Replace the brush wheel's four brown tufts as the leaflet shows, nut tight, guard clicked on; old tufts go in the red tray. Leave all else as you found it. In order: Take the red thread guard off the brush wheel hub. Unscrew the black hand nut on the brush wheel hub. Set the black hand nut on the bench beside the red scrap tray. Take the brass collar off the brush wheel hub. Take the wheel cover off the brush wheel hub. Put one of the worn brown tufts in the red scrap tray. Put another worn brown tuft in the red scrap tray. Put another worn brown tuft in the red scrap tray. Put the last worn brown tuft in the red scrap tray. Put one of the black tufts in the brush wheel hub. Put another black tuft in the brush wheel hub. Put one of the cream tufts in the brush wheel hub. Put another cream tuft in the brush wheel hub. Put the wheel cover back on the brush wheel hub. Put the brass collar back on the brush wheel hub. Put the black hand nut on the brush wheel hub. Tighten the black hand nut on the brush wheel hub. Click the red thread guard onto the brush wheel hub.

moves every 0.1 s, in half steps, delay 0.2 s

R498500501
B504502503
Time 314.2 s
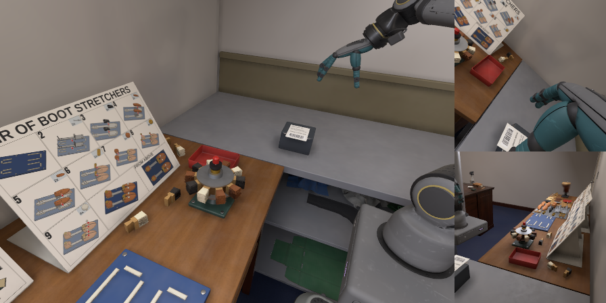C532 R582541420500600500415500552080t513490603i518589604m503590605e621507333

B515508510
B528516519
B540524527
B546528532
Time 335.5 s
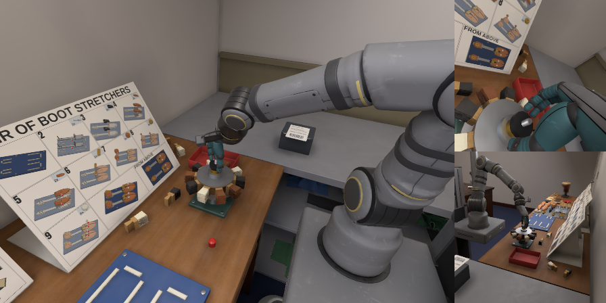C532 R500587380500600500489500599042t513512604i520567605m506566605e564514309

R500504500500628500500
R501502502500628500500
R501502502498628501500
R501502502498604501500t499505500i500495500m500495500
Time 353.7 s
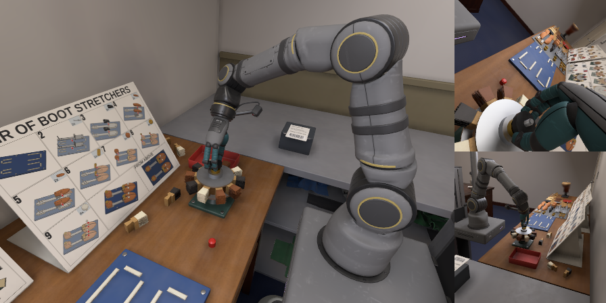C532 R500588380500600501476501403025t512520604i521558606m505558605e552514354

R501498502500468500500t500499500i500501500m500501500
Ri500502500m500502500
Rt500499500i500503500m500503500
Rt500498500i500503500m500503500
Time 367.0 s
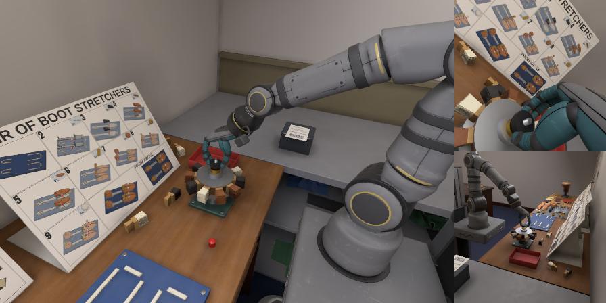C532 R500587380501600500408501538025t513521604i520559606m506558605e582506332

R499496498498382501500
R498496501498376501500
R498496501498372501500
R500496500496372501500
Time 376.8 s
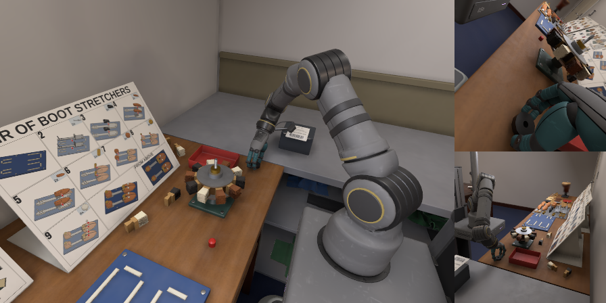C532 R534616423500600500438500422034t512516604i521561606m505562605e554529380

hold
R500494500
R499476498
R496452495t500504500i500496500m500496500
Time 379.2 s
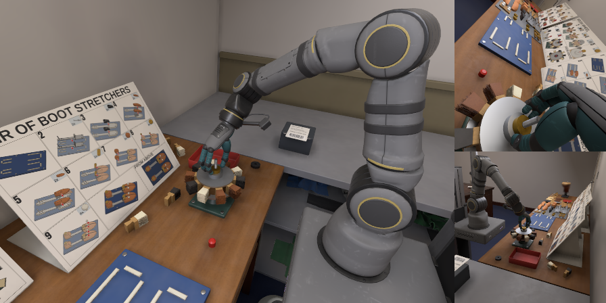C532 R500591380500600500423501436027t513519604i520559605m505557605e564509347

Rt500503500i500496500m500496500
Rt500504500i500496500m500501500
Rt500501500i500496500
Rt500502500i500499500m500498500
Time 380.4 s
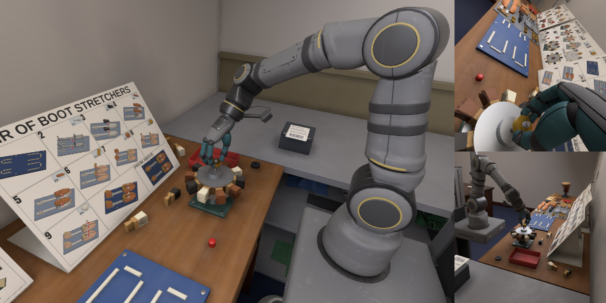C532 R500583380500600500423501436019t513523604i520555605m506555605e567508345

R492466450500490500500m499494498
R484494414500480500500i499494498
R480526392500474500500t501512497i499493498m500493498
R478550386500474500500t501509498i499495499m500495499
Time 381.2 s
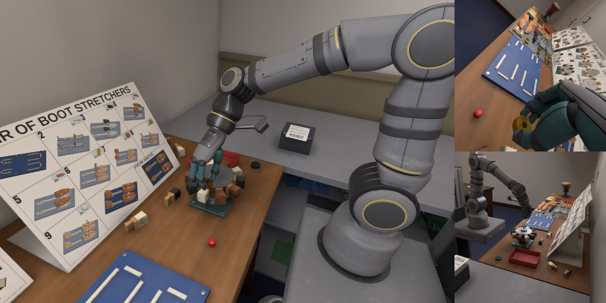C532 R495587351501600501439501421019t513523604i520554606m505554606e570507340

R484590408500480500500
R487592421500482500500i499494498
R489590444500486500500
R494580466500492500500
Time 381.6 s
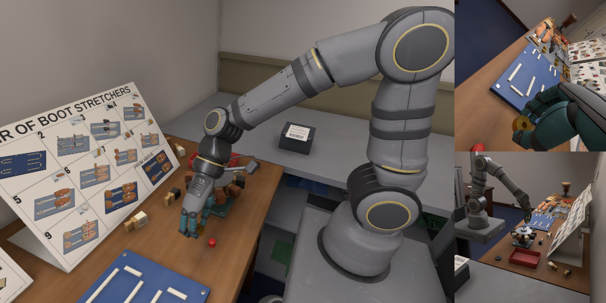C532 R492604333501600501450501413018t513523604i520554605m505554606e561508341

R498560484
R500540496t500508498i500496499m500496498
R500520500t500502500i500499500m500499500
R499508503t500499500i500501500m500501500
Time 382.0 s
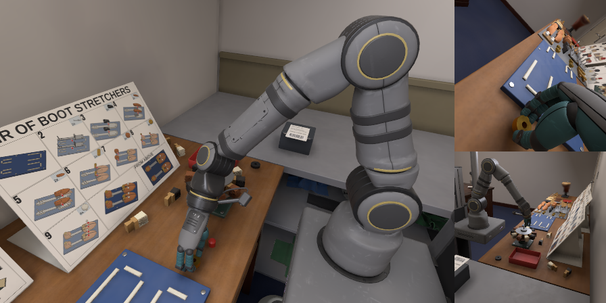C532 R491616328501600501453501412019t513523604i520554605m505554606e553511342

Rt500499500i500502500m500502500
Rt500498500i500502500m500502500
Rt500498500i500503500m500503500
Rt500495500i500506500m500509500
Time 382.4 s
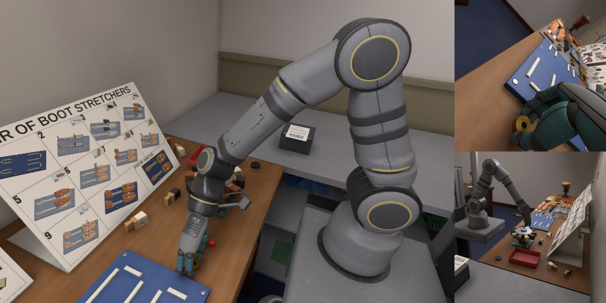C532 R491617329501600501453501412022t513520605i520556605m505555606e552512343

Rt500496500m500510500
Rt500498500m500511500
Rm500510501
R499492498m500510501
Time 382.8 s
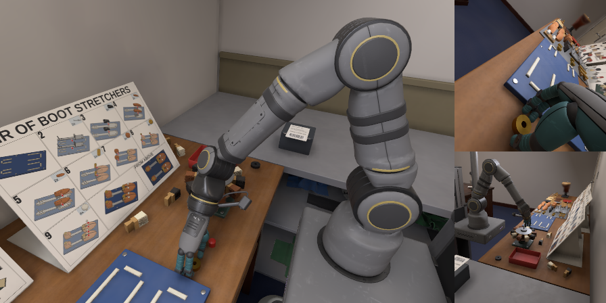C532 R491617329501600501453501412031t513516605i520561605m505558604e552512343

R499476498m500510501
R501454502500500500500t500496500i500504500m500511501
R502432512500504500500t500493500i500508500m500509500
R505418530500512500500t500493500m500502500
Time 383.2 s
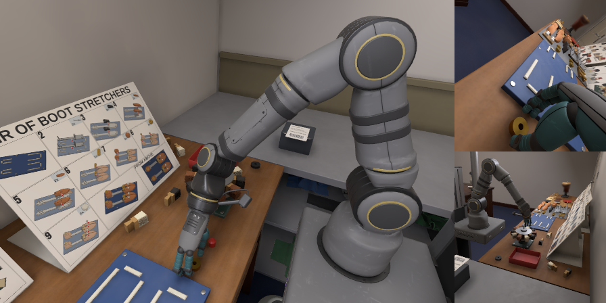C532 R491613329501600501453501412037t513516605i520563605m505569605e555511342

R509412558500526500500m500498500
R512414583500536500500
R517422601498544501500
R518432609500548500500
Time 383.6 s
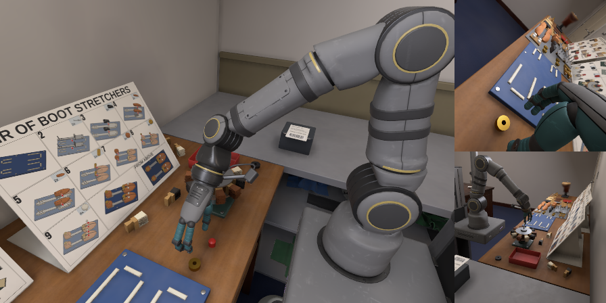C532 R493598338500600501441501419048t513509605i520570605m505571605e567507340

R519440613500550500500
R520446614500550500500
R519456617500552500500
R518472615500552500500
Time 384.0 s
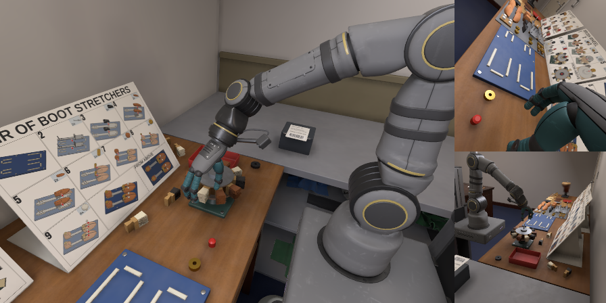C532 R496586358500600500419500441048t513509605i520570605m505570605e576506338

R517498607500548500500
R515524584500536500500
R508550548500520500500
R503560520502508499500
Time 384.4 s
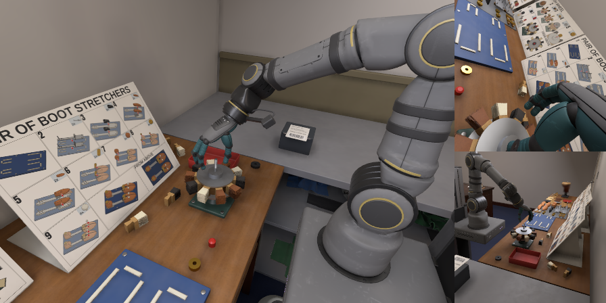C532 R499584377500600499405500468048t513509605i520570605m505570605e576506340

R500554504
R500536500t500505500i500495500m500495500
R499518498
Rt500505500i500495500m500495500
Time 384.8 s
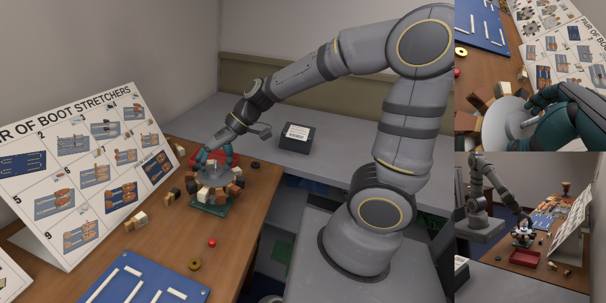C532 R500593380500600500404500471048t513509605i520570605m505570605e572507342

R498502501t500505500i500495500m500495500
Ri500495500m500495500
Rt500504500i500495500m500495500
Rt500499500i500495500m500497500
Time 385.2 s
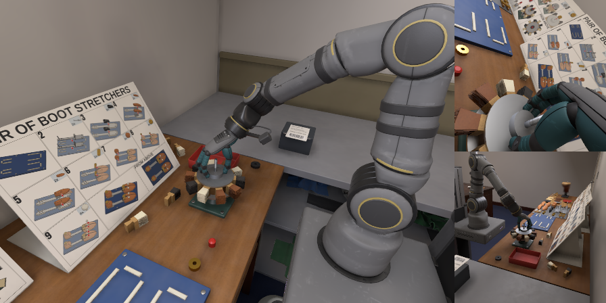C532 R500594380500600500404500471034t513515605i520562605m505562605e571507343

Rt500506499i499497499m500497499
Rt501514497i499495499m500495498
Rt501521495i499492498m500492497
hold
Rt501520495i499490498m500490497
R500492500
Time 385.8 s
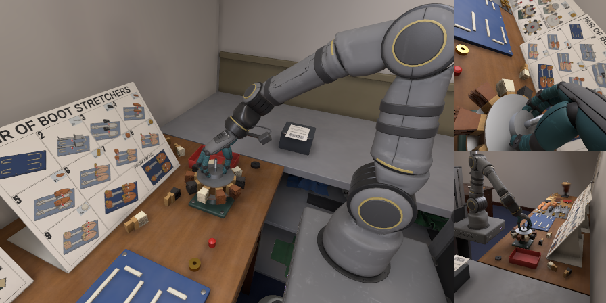C532 R500594380500600500404500471031t513517604i520560605m505561605e571507343

R500474500
R500454500
R501442502
R499438503
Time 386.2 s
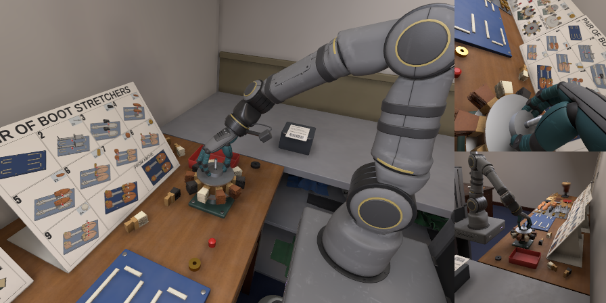C532 R500591380500600500404500471030t513517604i520559605m505561605e573507341

R499436503
R493430494
R483422477
R464428450
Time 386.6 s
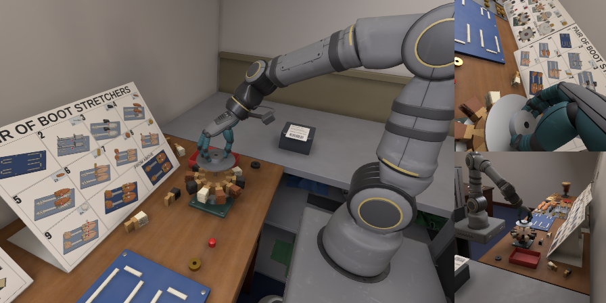C532 R500579379500600500404500471030t513517604i521559605m505561605e577506339

R442452419
R427494399500502500500
R426540395
R435578407
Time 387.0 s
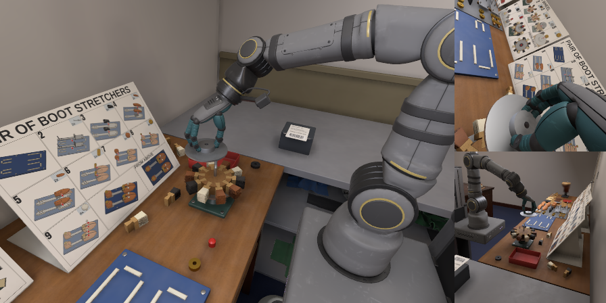C532 R491570366501600501404501472030t513517604i521559605m505561605e579506336

R448608426
R462626446
R473638463
R483636479
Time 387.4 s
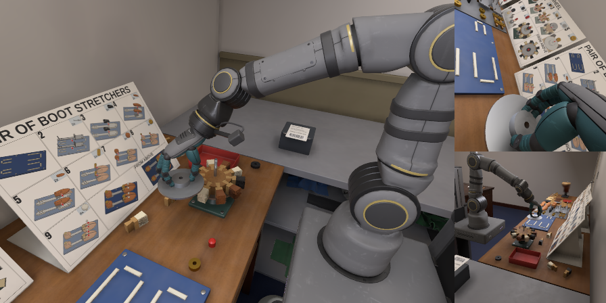C532 R480587351501600501404501472030t513517604i521559605m505561605e571507338

R492626490
R499604498500502500500
R503576503t503520495
R501546504t502511498i499495499m500494499
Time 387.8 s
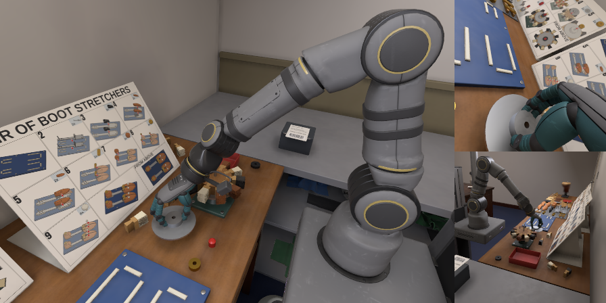C532 R478610348501600500404501472030t512517604i521559605m505561605e557510343

R501524504t500501500i500499500m500499500
Rt499499500i500501500m500501500
Rt499499500i500501500m500502500
Rt500499500i500502500m500503500
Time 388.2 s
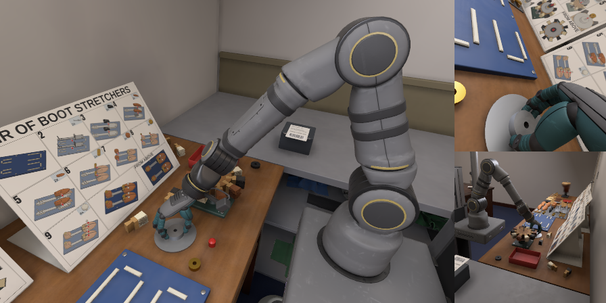C532 R478616348500600500404501473033t513515605i521560605m505561605e554511346

Rt500498500i500503500m500503500
Rt500493500i500510500m500508500
Rt500495500i499510500m500508500
Ri499509500m500508500
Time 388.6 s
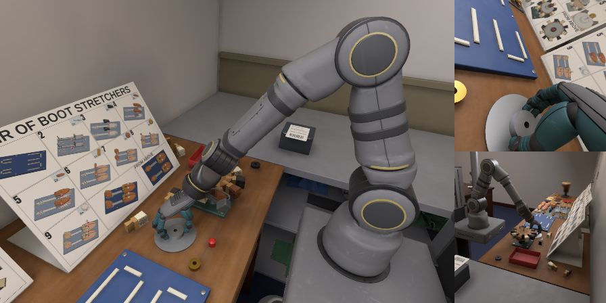C532 R478616348500600500404500473040t513512605i521564606m505566605e554512346

Ri499502500
R500490500i500499500
R500472500i500498500
R501448502t500506500i500497500m500495500
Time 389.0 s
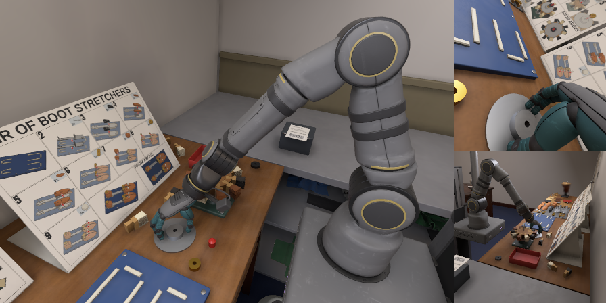C532 R478616348500600500404501473050t513509605i520571606m505573605e554511345

R502424506500502500500t500512500i500492500m500489500
R508406516500506500500i500489500m500488500
R519390533500514500500t500504500i500490500m500489500
R531388553500522500500t500503500m500495500
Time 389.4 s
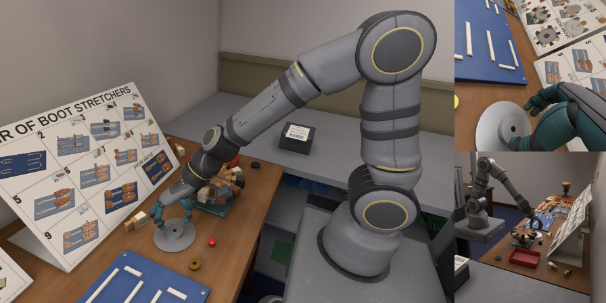C532 R478604349500600500403500474033t513518605i520564606m505564605e562508341

R542394570500528500500i500498500m500499500
R552408585499534498500t501508498i500496499m500498499
R556422596499540498500t500501500i500499500m500498500
R561438603499542498500
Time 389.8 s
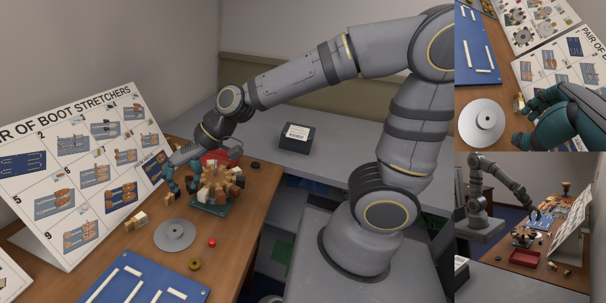C532 R485584360500600500401500490024t513522604i520558605m505559605e577506337

R565456608500544500500
R565480610500546500500
R565512610500546500500
R556544596502540499500
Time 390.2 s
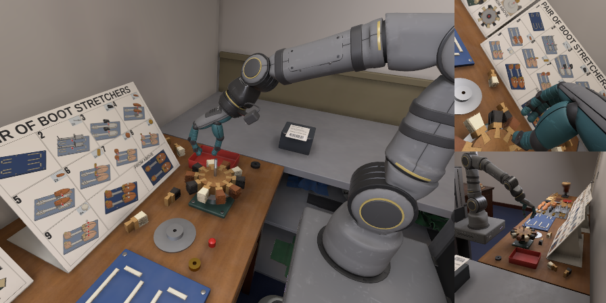C532 R497575380500600500402500518023t513521605i520557606m505557605e584507334

R540576571501528497500
R522590541501518497500
R509592518
R505576507
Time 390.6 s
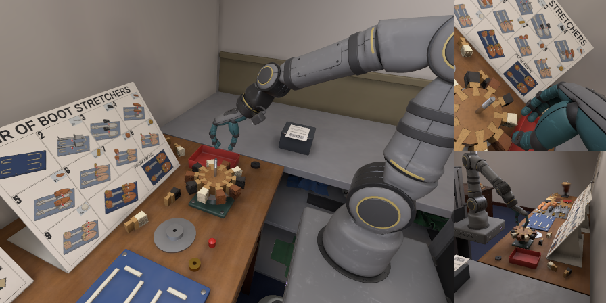C532 R505586394500600500407500538023t513521605i520557606m505557605e580506337

R501558502
R500538500t500505500i500494500m500495500
R500520500
R498508501t500505500i500494500m500494500
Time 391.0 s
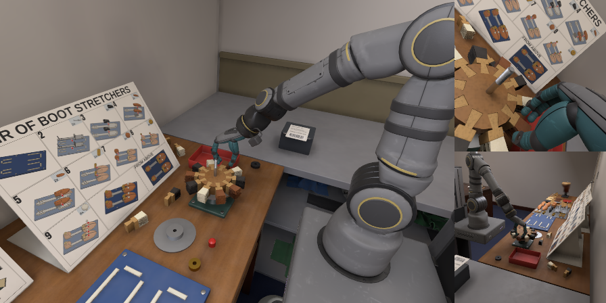C532 R506598395501600500408501539022t513522605i520556606m505556605e575506341

R498502501t500501500i500495500m500494500
Rt500506499i500496499m500498499
Rt501513496i499494497m500496497
Rt502519493i498492496m499494496
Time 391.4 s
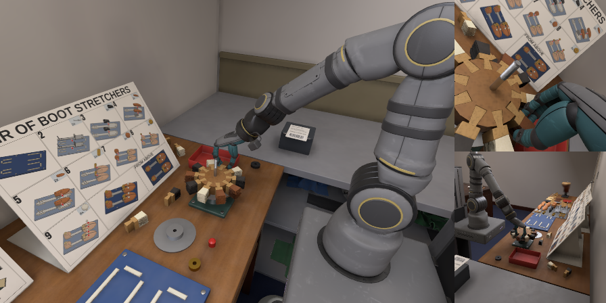C532 R506599395501600500408501539015t513524605i520552606m505552606e574506341

hold
R498494501t502517494i499491497m499492497
R498482501
R501472502
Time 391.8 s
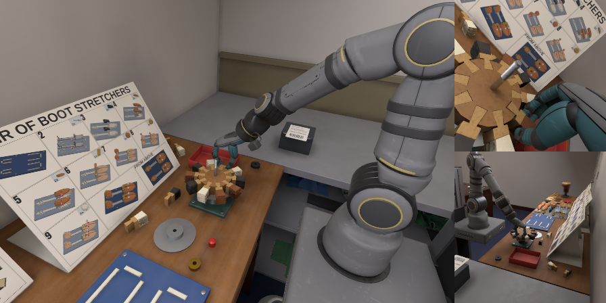C532 R506599395501600500408501539013t513526604i520552605m505552605e575506341

R501466502
R501464502
R499460503
R494460519
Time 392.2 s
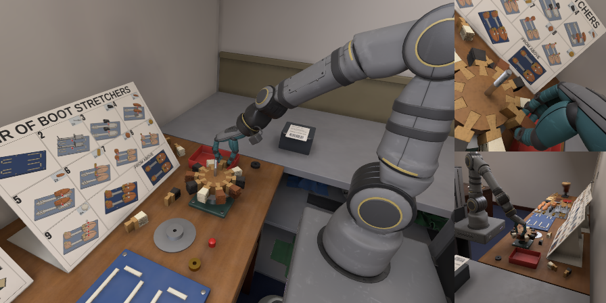C532 R506593395501600500408501539013t513526604i521552605m505552605e578506339

R484462549500498500500
R475476580500496500500
R468502606500496500500
R467530611500496500500
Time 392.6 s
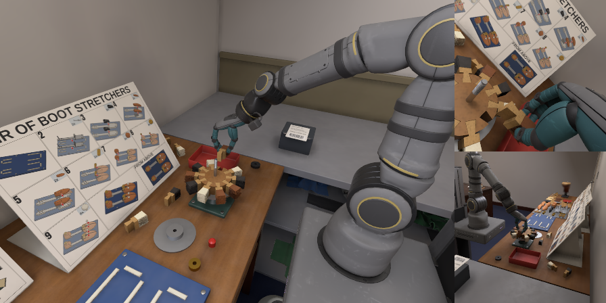C532 R504587402501600500407501538013t513526604i521552605m505552605e575506341

R472554594
R479564568
R488562537502498499500
R494546517
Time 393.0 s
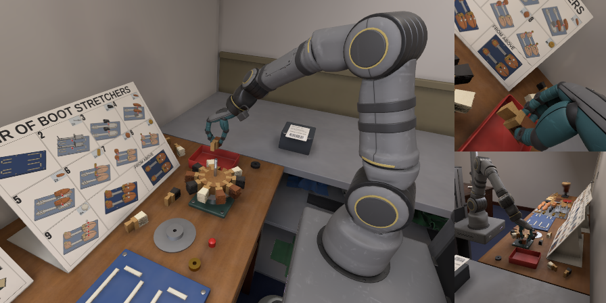C532 R498594420501600500407501536013t513526604i521552605m505552605e560511354

R500524504
R501508502501500502500
hold
hold
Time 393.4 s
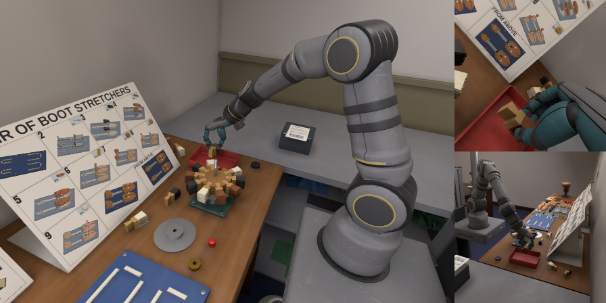C532 R498600422501600500406501535013t513526604i521552605m505552605e557513357

hold
R497516499
R496534500500498500500
R496550500
R498554501500496500500
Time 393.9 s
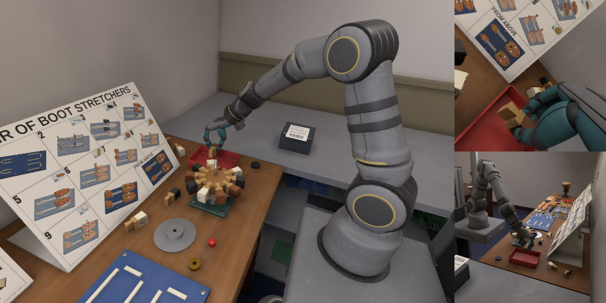C532 R498602422501600500406501535013t513526604i521552605m505552605e556514358

R500544500500498500500
R500532500t501512497i498492498m500494498
R500518500t500504499i499497499m500498499
R498510501t500499500i500501500m500501500
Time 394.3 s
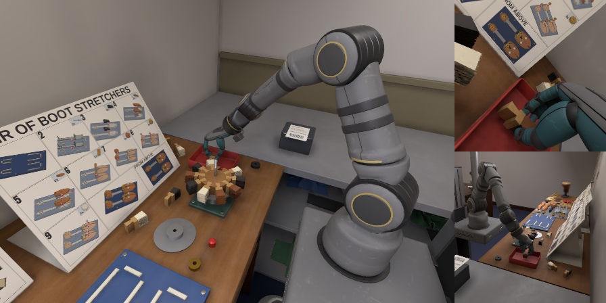C532 R497611422501600500406501534013t513526604i520552605m505552605e554516362

Ri501502500m500502500
Rt500499500i501502500m500502500
Rt500498500i500503500m500502500
Rt500497500i500503500m500503500
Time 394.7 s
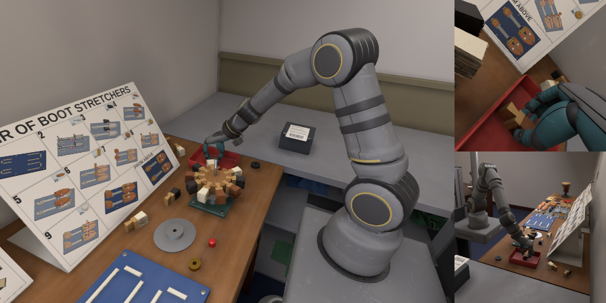C532 R497613422501600500406501534017t512524605i521553605m505554605e554517363

Ri500503500
R500496500i500502500
R500478500
R500456500
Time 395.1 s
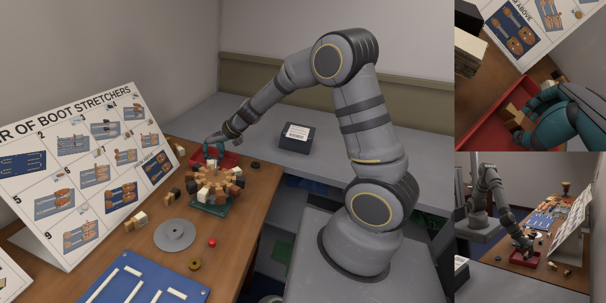C532 R497613422501600500406501534023t512522605i521557605m505557605e554517363

R499430498500496500500i499500500
R496414491500486500500
R492404473500464500500
R484404453499440498500
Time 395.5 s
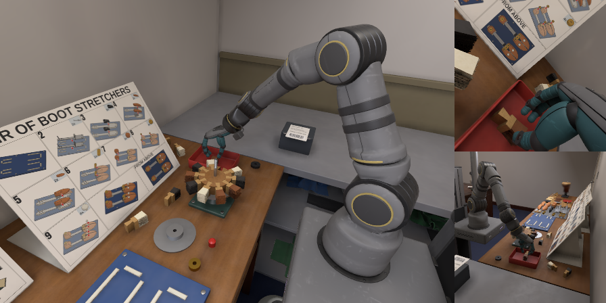C532 R497604421501600501405500532023t512521605i520557605m505557605e557514358

R478416438499418498500
R475430428498406501500
R473446425498400501500
R473458423498398501500
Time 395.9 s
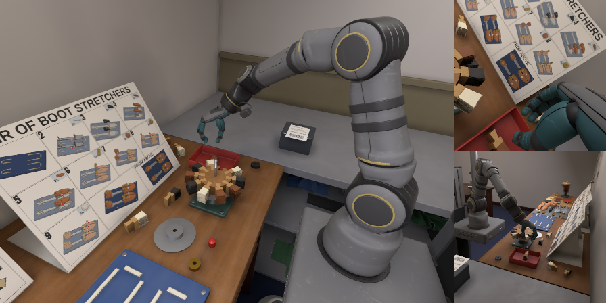C532 R494587412501600501400501493023t512521605i520557605m505557605e559512356

R472470421498396501500
R471480419498396501500
R471494419497396499500
R473510423497398499500
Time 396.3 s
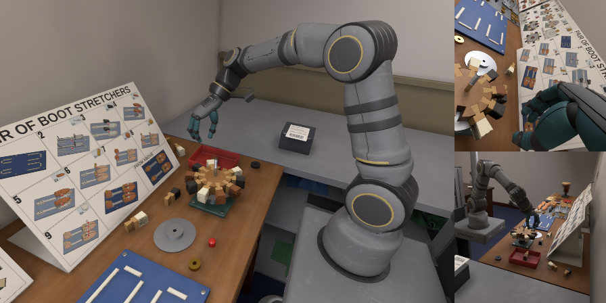C532 R489580398500600501425501434023t512521605i520557605m505557605e554515359

R474538433497410499500e444534511
R479562444498426501500e446534505
R487576464500454500500
R496578484
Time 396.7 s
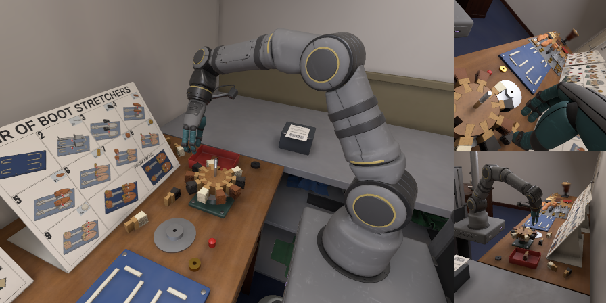C532 R485583384500600500477500403023t512521605i520557605m505557605e545521361

R501566497
R500550500500500500500t500503500i500497500m500497500
R500528500t500505500i500495500m500495500
R500512500t500505500i500495500m500495500
